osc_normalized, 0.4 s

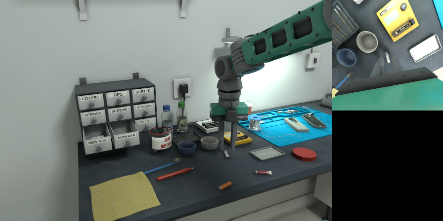R 454 417 39, 0 0 -100, 41 -91 0, 27. Camera -270 285 407, 85 42 -32, 42 -90 -4

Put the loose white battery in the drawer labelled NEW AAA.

[0.000, -0.004, -0.112, 0.000, 0.000, 0.000, 0.52]
